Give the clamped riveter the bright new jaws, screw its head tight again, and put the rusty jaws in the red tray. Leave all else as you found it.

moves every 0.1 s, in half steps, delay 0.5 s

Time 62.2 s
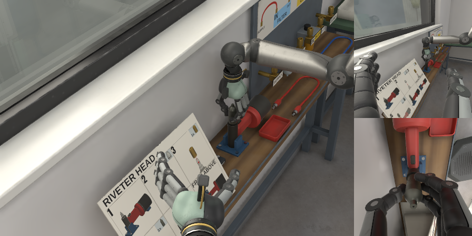C539 R527748554500600500588500453023t500480645i523511645m500521647r477510645e602687519 L496665407502507600598521497126t500576645i523426647m500426647r477426647e570660316

R506500503499602501500t500500499m500501500r500502500
R506498500499610501500t500499500i500503500m500502500r500503500
R504498499500610500500t500495500i500508501m500505500r500507501
R503498500500608500500t500494500i500510501r500511501
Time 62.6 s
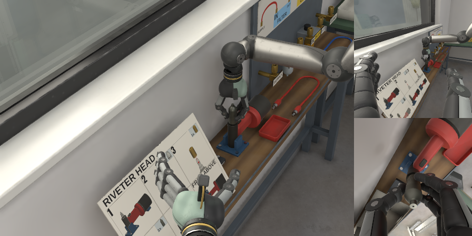C539 R527748554500600500600500508025t500479645i523511645m500521647r477511645e600684523 L496665407502507600598521497126t500576645i523426647m500426647r477426647e570660316

R501498501500608500500t500494500i500509501m500502499r500510501
R503500500500608500500t500498500i500506501r500507501
R503500500500608500500r500504501
R504500502500608500500t500501500i500502501
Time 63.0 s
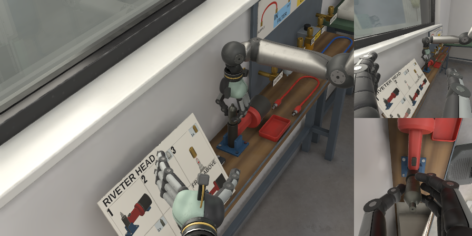C539 R528748555500600500583500444028t500477645i523513645m500523647r477512645e603688518 L496665407502507600598521496126t500576645i523426647m500426647r477426647e570660316

R504498502500608500500
R503498500501608501500t500501500r500501500
R501498501501610501500
R504500502499608501500
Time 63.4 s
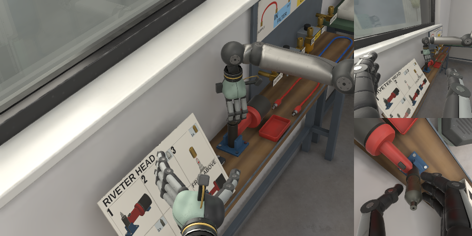C539 R528748554500600500514500401037t500471645i523523646m500526647r477523646e606691515 L496665407502507600598521497126t500576645i523426647m500426647r477426647e570660316

R504498502499606501500
R503498500500608500500
R501498501500608500500
R501498501500610500500
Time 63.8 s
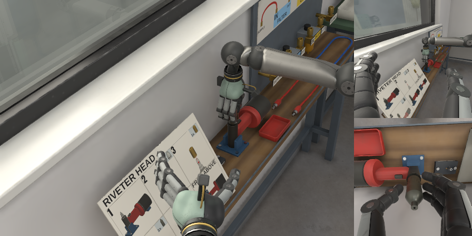C539 R528748554500600500436500423036t500472645i523525647m500526646r477525647e608692513 L496665407502507600598521497126t500576645i523426647m500426647r477426647e570660316

R503498500500610500500
R503500500500608500500t500501500i500499500r500499500
R503500500500606500500t500504500i500496500m500496500r500495500e477486505
R503498500500606500500t500505500i500495500m500495500r500494500
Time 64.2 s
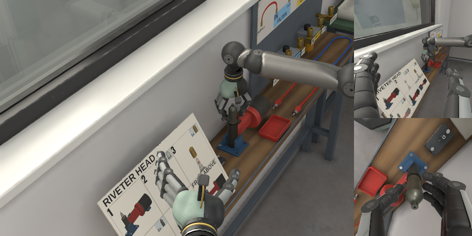C539 R528748554500600500400500495036t500472645i523525647m500526646r477525647e608692513 L496665407502507600598521497126t500576645i523426647m500426647r477426647e570660316

R503498500500574500500t500505500i500495500r500494500
R501498501500530500500t500505500i500495500m500495500r500495500
Rt500502500i500496500m500495500
Ri500499500m500499500r500499500
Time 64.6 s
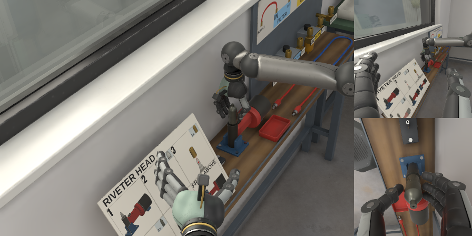C539 R528748554500600500429500571035t500473645i523525647m500526646r477525647e606691514 L496665407502507600598521497126t500576645i523426647m500426647r477426647e570660316

Rt500512496i500495498m500495498r500495498
R503500500500468500500t500521491i500491496m500490496r500490496
R503498500500422500500t500526488i500489495m500488495r500488495
R503498503501398501500t500522490i500493498m500487496r500492497
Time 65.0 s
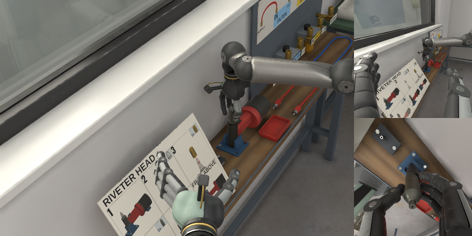C539 R528748554500600500476500597026t500477645i523520647m500521646r477519647e603689514 L496665407502507600598521497126t500576645i523426647m500426647r477426647e570660316

R503496506501392501500t500520491i500496499m500484495r500495499
R500496506500390500500t500518492m500483495r500499500
R498496504500390500500t500516494i500499500
R498496504499390501500t500514494i500500501m500484495r500502501
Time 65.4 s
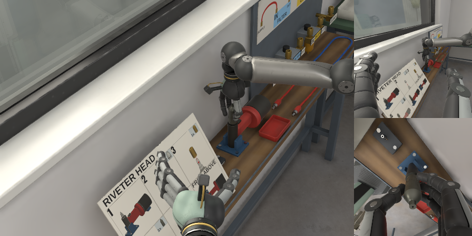C539 R528749554500600500467500594023t500480645i523514645m500520646r477513645e604690514 L496665407502507600598521497126t500576645i523426647m500426647r477426647e570660316

R500496503499390501500t500513495i500501501
R500496500500390500500t500511496i500502501m500487497r500503502
R500496500500390500500t500510496m500489497r500503501
R501498499500390500500t500508497i500503501r500503501
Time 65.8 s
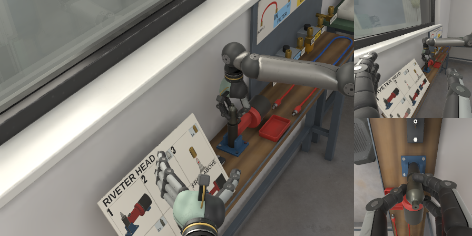C539 R528749554501600501410500543022t500483644i523507643m500523647r477505642e607692513 L496665407502507600598521497126t500576645i523426647m500426647r477426647e570660316

R501498499500390500500t500507498i500503501m500488497
R503498497500392500500i500503501r500502501
R504498499500394500500t500509497i500501500r500500501
R504498499501392499500t500509497
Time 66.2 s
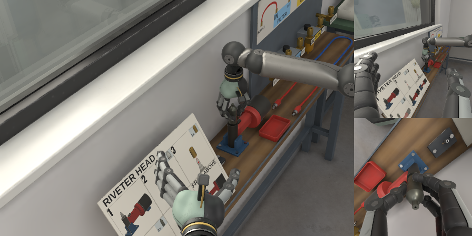C539 R528748554500600500407500463023t500482644i523508644m500522647r477507643e608692513 L496665407502507600598521497126t500576645i523426647m500426647r477426647e570660316

R506498500501392499500m500490497
R507498499500394500500t500508498i500501501r500501500e488492511
R507498499499394499500t500507498m500492498
R506498500499392499500
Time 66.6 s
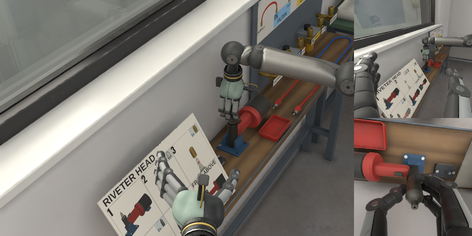C539 R527748554500600500466500406023t500481645i523511645m500522647r477510644e607692514 L496665407502507600598521497126t500576645i523426647m500426647r477426647e570660316

R507500502500394500500t500507497i500501500m500494498r500502500
R507498502500392500500t500506498m500494499e488482525
R507498502501392499500t500505498i500501500
R506498503500424500500t500503499m500498499r500500501
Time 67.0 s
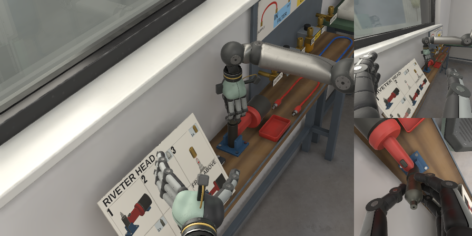C539 R527748554499600501545501411023t500480645i523511644m500521647r477510645e605690516 L495665407502507600598521497126t500576645i523426647m500426647r477426647e570660316

R506498503500466500500t500501500i500499500m500501500r500499500
R504498502500522500500t500501500i500501500r500499500
R504500502499574499500t500499500m500501500r500501499
R504500502499602501500i500502500m500501500
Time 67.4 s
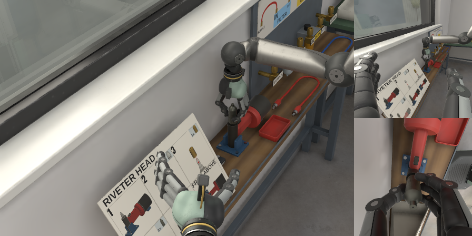C539 R527748554500600500596500473024t500479645i523513645m500521647r477512645e601686520 L496665407502507600598521497126t500576645i523426647m500426647r477426647e570660316

R506498503500610500500t500499500i500503500m500503500r500503500
R506498500500610500500t500495500i500507501m500506500r500507501
R503498500500610500500t500494499i500510501r500511501
R503500500500606500500t500496499m500503500r500510501
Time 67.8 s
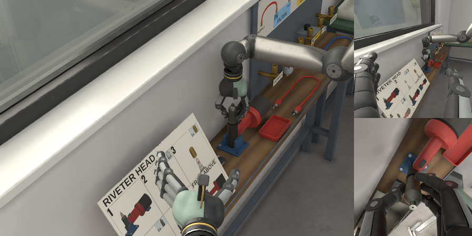C539 R527748554500600501600500500026t500478646i523513645m500522647r477512646e600685522 L496665407502507600598521497126t500576645i523426647m500426647r477426647e570660316

R503500500500608500500i500506501m500500499r500507501
R501498501501608501500t500500499m500498500
R501498501501608501500t500501500m500498500
R504498502500608500500r500501500
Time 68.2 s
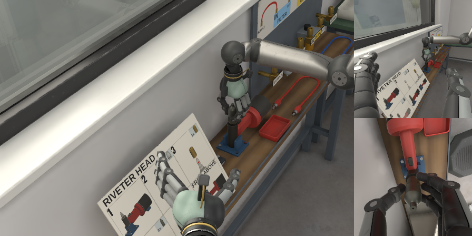C539 R528748554500600500569500427031t500476646i523516645m500525647r477515645e603689517 L496665407502507600598521497126t500576645i523426647m500426647r477426647e570660316

R504498502500608500500
R503500500500608500500
R503500500500608500500
R503498500501606501500
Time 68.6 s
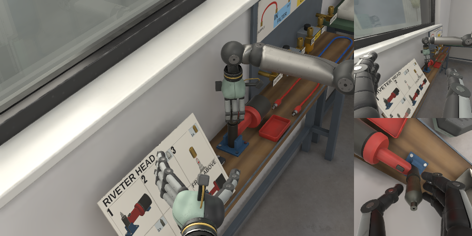C539 R528748554500600500493500400037t500472645i523525647m500527647r477524647e606691514 L496665407502507600598521497126t500576645i523426647m500426647r477426647e570660316

R504498502501608501500
R503498503499606501500
R501498501499606501500
R501500499500608500500
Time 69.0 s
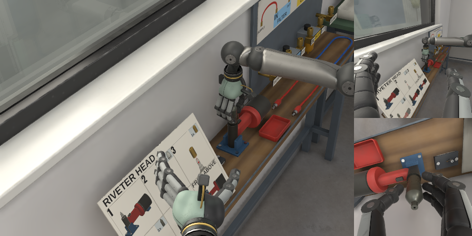C539 R528748554500600500421500438035t500473645i523525647m500525647r477525647e608692513 L496665407502507600598521497126t500576645i523426647m500426647r477426647e570660316

R503500500500610500500t500501500i500499500m500499500r500499500
R503498500500608500500t500504500i500495500m500495500r500496500
R503498500500606500500t500505500m500495500r500495500e473486506
R503498500500574500500t500505500i500495500m500495500r500495500
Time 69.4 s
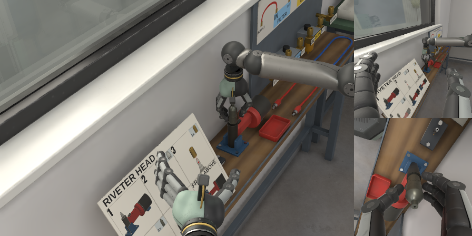C539 R528748554500600500401500516035t500473645i523525647m500525647r477525647e608692513 L496665407502507600598521497126t500576645i523426647m500426647r477426647e570660316

R503498500500530500500t500505500i500495500m500495500r500495500
Rt500502500i500499500m500499500r500499500
Rt500510496i500496498m500495498r500496498
R501498501500498500500t500518492i500492497m500490496r500493497
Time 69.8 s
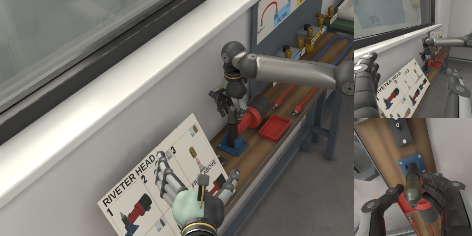C539 R528748554500600500445500584032t500474645i523524647m500524647r477524647e606691514 L496665407502507600598521497126t500576645i523426647m500426647r477426647e570660316

R501498501500466500500t500521491i500491497m500488496r500492497
R500498503500422500500t500521492i500492498m500487496r500492498
R501496504501398501500t500519493m500486496r500495499
R500496506501390501500t500517493m500485495
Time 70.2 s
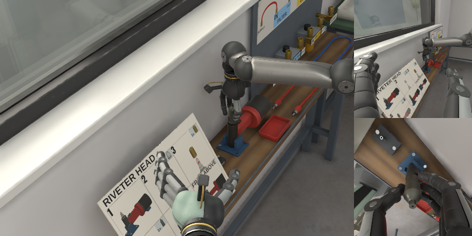C539 R528748554500600500477500597026t500477645i523518647m500521647r477519647e603690514 L496665407502507600598521497126t500576645i523426647m500426647r477426647e570660316

R498496504500388500500m500483494
R499496501500388500500
R499496501499388501500t500516494m500483495r500501501
R500496500499390501500
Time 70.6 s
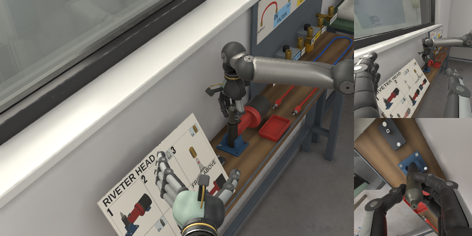C539 R528748554501600500450500587022t500481644i523510644m500521647r477511644e605690514 L496665407502507600598521497126t500576645i523426647m500426647r477426647e570660316

R501496499500390500500
R501498499500390500500t500517493i500498499m500482494r500498499
R502498496500390500500
R502498496500388500500
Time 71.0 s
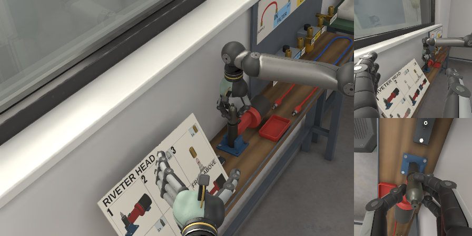C539 R528748554500600501403500523022t500482644i523509644m500522647r477509643e608692514 L496665407502507600598521497126t500576645i523426647m500426647r477426647e570660316

R504498496501388499500
R506498495501390499500
R507498496499390499500
R507498496499388499500
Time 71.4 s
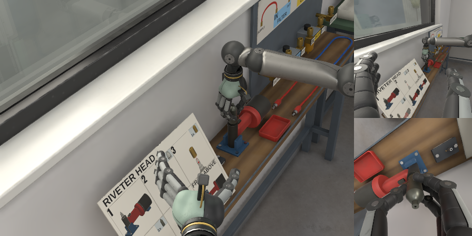C539 R528748555500600500418500443022t500482644i523508644m500522647r477509644e608692513 L496665407502507600598521497126t500576645i523426647m500426647r477426647e570660316

R509498498501390499500
R510496499501390499500
R508496500500390500500i500500501m500481494e485486516
R508496500500390497500
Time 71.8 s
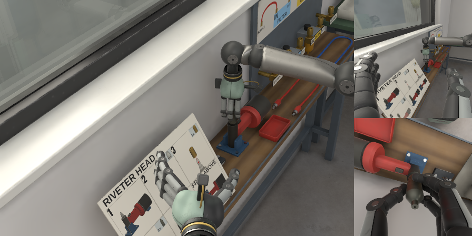C539 R527748555499600501486501401022t500482644i523507643m500522647r477508643e607691514 L495665407502507600598521497126t500576645i523426647m500426647r477426647e570660316

R508496500501390499500
R510494502500390500500
R508490503500422500500
R507486505500468500500
